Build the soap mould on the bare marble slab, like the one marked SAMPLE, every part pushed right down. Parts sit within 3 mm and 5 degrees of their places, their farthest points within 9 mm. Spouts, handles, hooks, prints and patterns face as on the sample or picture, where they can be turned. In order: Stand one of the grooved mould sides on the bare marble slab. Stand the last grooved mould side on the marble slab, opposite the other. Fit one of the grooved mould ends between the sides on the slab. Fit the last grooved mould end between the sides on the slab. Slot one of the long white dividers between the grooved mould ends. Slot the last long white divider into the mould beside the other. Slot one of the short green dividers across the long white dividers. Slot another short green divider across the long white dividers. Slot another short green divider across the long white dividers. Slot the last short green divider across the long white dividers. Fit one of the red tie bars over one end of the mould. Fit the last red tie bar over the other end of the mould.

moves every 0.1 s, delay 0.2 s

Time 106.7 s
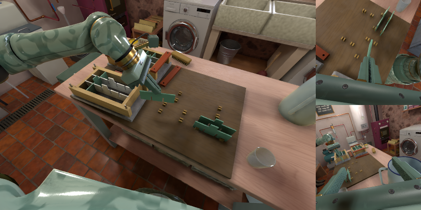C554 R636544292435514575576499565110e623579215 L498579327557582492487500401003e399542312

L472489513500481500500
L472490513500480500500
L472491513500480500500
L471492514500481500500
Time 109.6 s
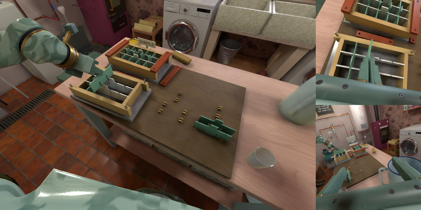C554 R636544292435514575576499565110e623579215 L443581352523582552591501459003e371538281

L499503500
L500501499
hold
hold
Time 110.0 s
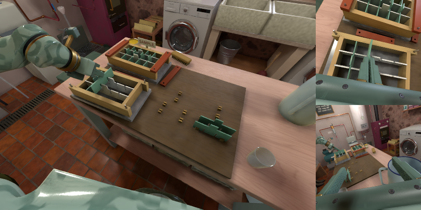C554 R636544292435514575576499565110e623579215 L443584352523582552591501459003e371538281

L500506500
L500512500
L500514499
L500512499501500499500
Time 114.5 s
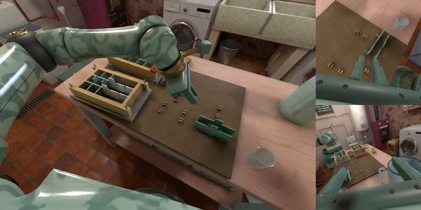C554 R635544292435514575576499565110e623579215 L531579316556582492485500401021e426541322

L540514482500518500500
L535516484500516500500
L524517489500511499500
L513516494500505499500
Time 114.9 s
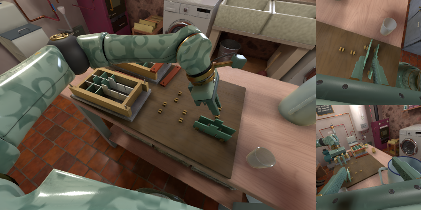C554 R635544292435514575576499565110e623579215 L549584308552582476459500409021e446543323

L504510498
L500503500500500500500
hold
hold
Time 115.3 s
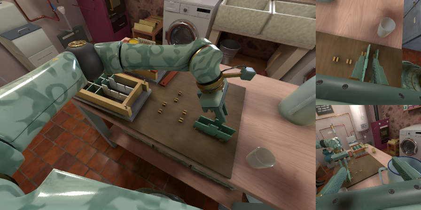C554 R636544292435514575576499565110e623579215 L554590306550582472452500412021e454547321

L499505500501500500500
L499511500
L499516500
L499517500
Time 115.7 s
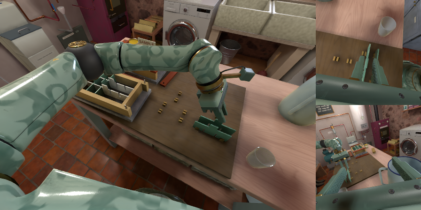C554 R636544292435514575576499565110e623579215 L554591306550582473452500412021e454547321

L499515500
L500510500
L500506500
hold
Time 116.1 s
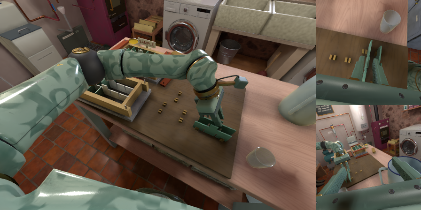C554 R636544292435514575576499565110e623579215 L554598306550582473452500412021e454550321

hold
L499499499500500500480
hold
L500499500
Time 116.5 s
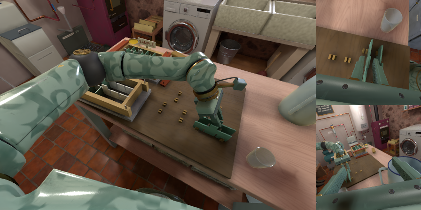C554 R636544292435514575576499565110e623579215 L554599306550582473452500412021e454551321

hold
hold
hold
L500492500
L498484500
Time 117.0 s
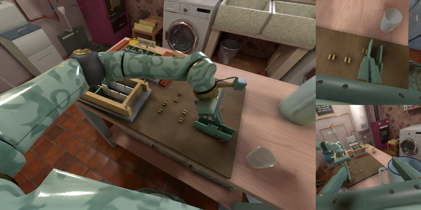C554 R636544292435514575576499565110e623579215 L554599306550582473452500412003e454551321

L492475503500496500500
L483470507500492500500
L472470511500487500500
L464474515500483500500
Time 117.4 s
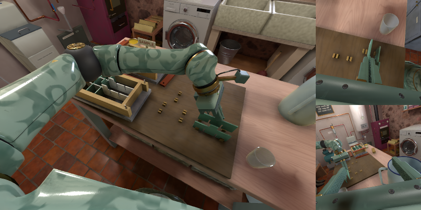C554 R636544292435514575576499565110e623579215 L552591307551582475456500410003e452548322

L460478517500481500500
L459482517500481500500
L460485516500480500500
L460486517500480500500
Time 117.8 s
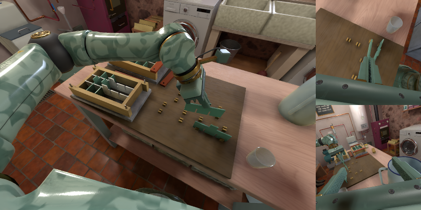C554 R636544292435514575576499565110e623579215 L537581314556582488479501402003e436542323

L459488517499480500500
L458489517499481500500
L458490517500481501500
L459491517500480501500
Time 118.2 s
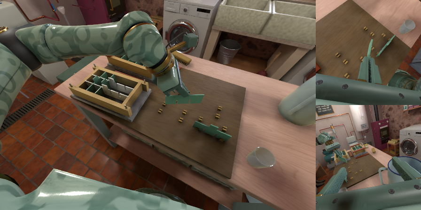C554 R636544292435514575576499565110e623579215 L520575321558582504507500400003e418539320

L459492518500480500500
L458493518500480500500
L458494517500480501500
L458494517500480501500
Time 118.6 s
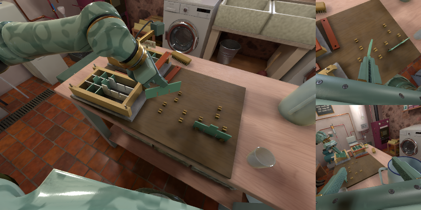C554 R636544292435514575576499565110e623579215 L503572328554582521535500406003e403536314

L458495517500481500500
L457496517500481500500
L457498517500480500500
L457499516500480501500
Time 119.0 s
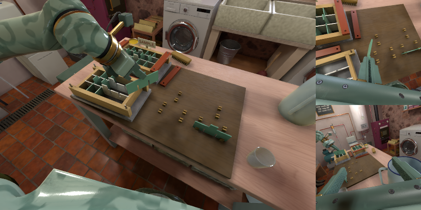C554 R636544292435514575576499565110e623579215 L485569335546582535560500420003e390535305

L457500516500480501500
L458502516500481500500
L459507515500481500500
L463510514500483500500
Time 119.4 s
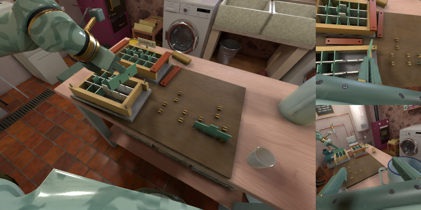C554 R636544292435514575576499565110e623579215 L467569342534582546580500440003e381535296

L474513509500488501500
L485514505500493501500
L494510502500497500500
hold
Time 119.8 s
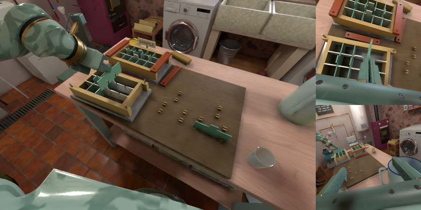C554 R636544292435514575576499565110e623579215 L454574347524582552591500458003e375536289

hold
L500499499
L500500499
L500505499
L500511499500500501500
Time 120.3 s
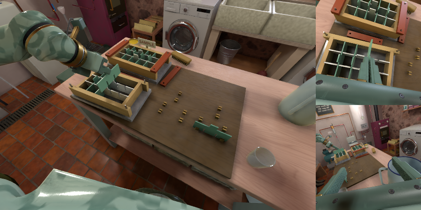C554 R636544292435514575576499565110e623579215 L453576347523582553591500460003e375536288

L500512500
L500510500
L500509500
L500508499
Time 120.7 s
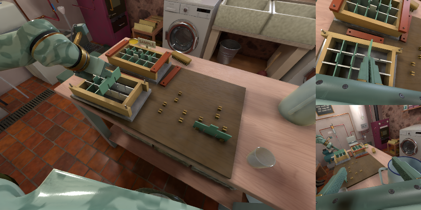C554 R636544292435514575576499565110e623579215 L453580347522582552591501460003e375537288

L500507499
L499505500
L499503500
hold
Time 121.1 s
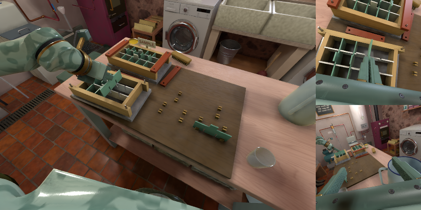C554 R636544292435514575576499565110e623579215 L453583347522582553591501460003e375539288

hold
hold
L500505499
L501511499499500500500
L501514499
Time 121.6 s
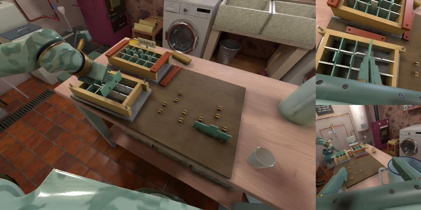C554 R636544292435514575576499565110e623579215 L453584347522582553591501460003e375539288

L500513500
L499508500
hold
hold
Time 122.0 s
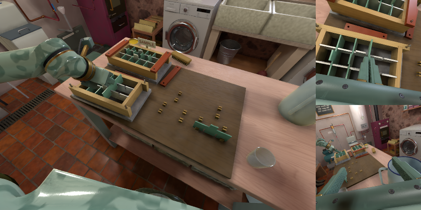C554 R636544292435514575576499565110e623579215 L453589347522583552591501460003e375540288

hold
L500504500
L500509500
L500511499e499500500
L500509499
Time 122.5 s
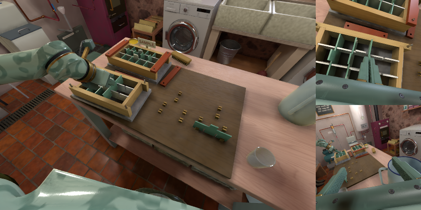C554 R636544292435514575576499565110e623579215 L453591347522583552591501460003e375541288

L500505500
hold
hold
hold
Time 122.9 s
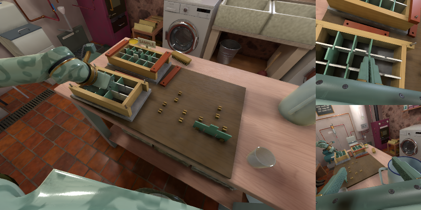C554 R636544292435514575576499565110e623579215 L453593348522582552591501460003e375541288

L500502500
L500501500499500500512
hold
L500500500
hold
L500497499
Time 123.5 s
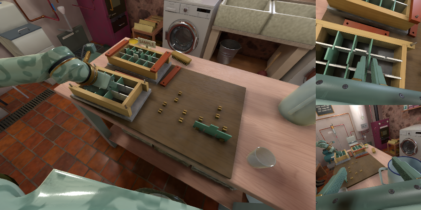C554 R636544292435514575576499565110e623579215 L453593347522582552591501460015e375541288

L500491499
L502483498500501500500
L513476494501506500500
L525474489500512500500
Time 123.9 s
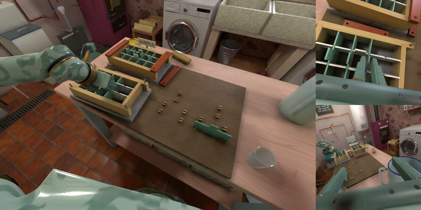C554 R636544292435514575576499565110e623579215 L453592347522583552591500460015e375540288

L535478485500516500500
L538484482500518500506
L540489481500519500500
L540491481500520500500e516497520
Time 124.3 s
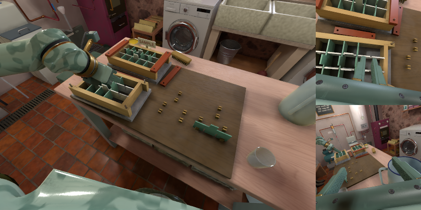C554 R636544292435514575576499565110e623579215 L462582343530582548585501447015e378538292

L540493481500520499500e518496520
L539494481500519499500
L539496481500519499500
L538496481500519500500
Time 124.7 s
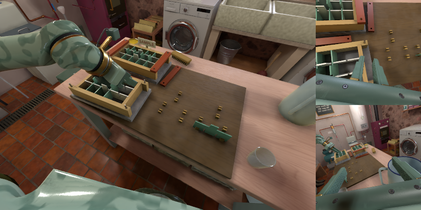C554 R635544291435514575576499565110e623579215 L479578336542582538567501426021e385537300

L538497481500519500500
L538498481500519499500
L539499480500519499500
L538500480500519500500
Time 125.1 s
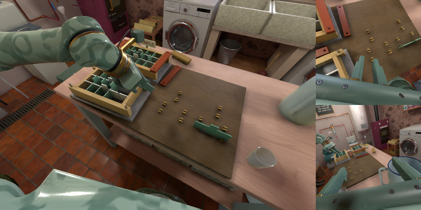C554 R635544291435514575576499565110e623579215 L495577328550582525544501410021e395537309

L538501480500519500500
L537501480500519499500
L537502480500519499500
L537503480500519499500
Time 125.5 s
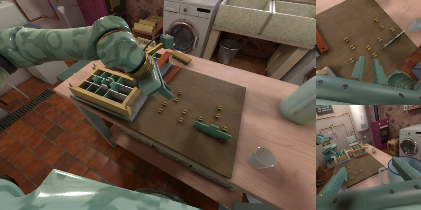C554 R635544291435514575576499565110e623579215 L511577320556582510518500402021e408538317

L537505480500519500500
L537506480500519500500
L536508481500519500500
L535510481500519499500
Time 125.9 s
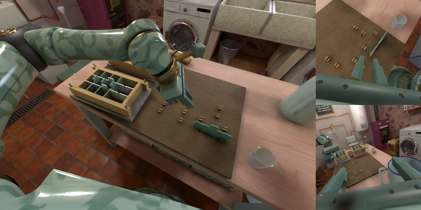C554 R635544291435514575576499565110e623579215 L527578312557582495490500400021e424540322

L534513482500518499500
L530516484500516499500
L521517489500511500500
L511516494500506500500
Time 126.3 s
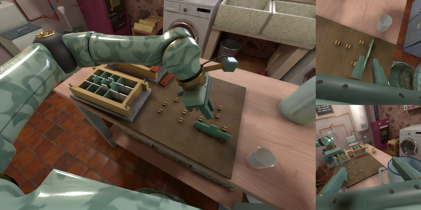C554 R635544291435514575576499565110e623579215 L542583304553582479463500407021e441542323

L503509497
L500503499
hold
hold
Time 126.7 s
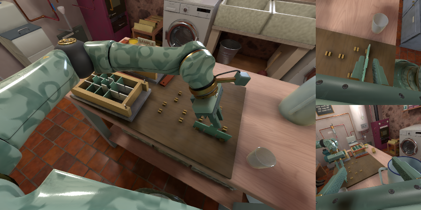C554 R635544291435514575576499565110e623579215 L548589301550582473453500412021e448546322

L499505500
L499511500499499500500
L499516500
L500518500
L500516500
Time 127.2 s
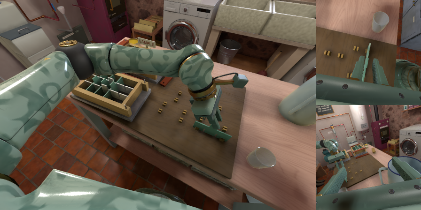C554 R635544291435514575576499565110e623579215 L548591301550582473454499411021e448547322

L500511499
L500505499
hold
hold
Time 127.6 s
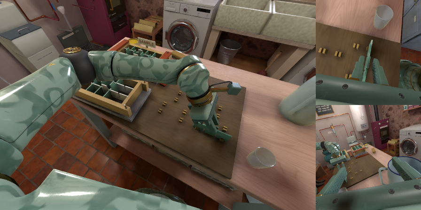C554 R635544291435514575576499565110e623579215 L548598301551582473454499411021e448551321

L499500500500500500480
hold
hold
L500499500
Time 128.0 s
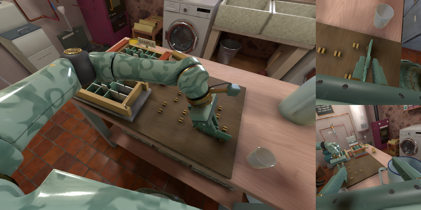C554 R635544291435514575576499565110e623579215 L548598301551582473454499411004e448551321

hold
hold
L500492500
L499485500500499499500
L493476503501496499500
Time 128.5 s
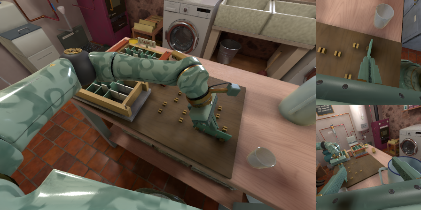C554 R635544291435514575576499565110e623579215 L548598301550582473454499411003e448551321

L485470507501492500500
L476470512500487500500
L470475515499483500500
L466480516499481500500
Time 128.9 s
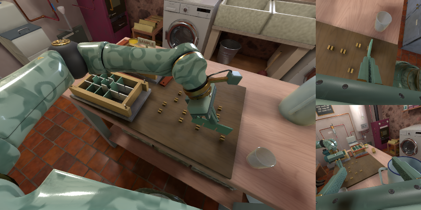C554 R635544291435514575576499565110e623579215 L544588303553582478461500408003e444546323

L466483517500481501500
L466486517500481501500
L466487518500480501500
L466489518500480500500
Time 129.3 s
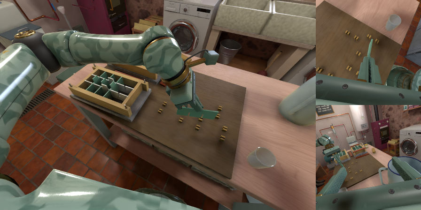C554 R635544291435514575576499565110e623579215 L530580310557582492488500401003e429541322

L465490517500481500500
L465491517500481500500
L465492518500481501500e470490488
L466493518500481501500e472490487
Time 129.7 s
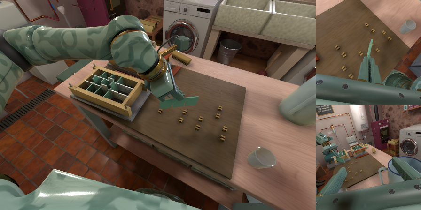C554 R635544291435514575576499565110e623579215 L516575317557582509516499401003e414538319

L465494518500481501500
L465494517501480500500
L464496517500480500500
L464496517500481501500
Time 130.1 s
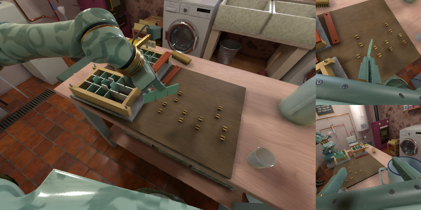C554 R636544292435514575576499565110e623579215 L501573325552582524543500410003e402535313

L464497518500481501500
L464498517500481501500
L464500517500480500500
L464501517500480500500
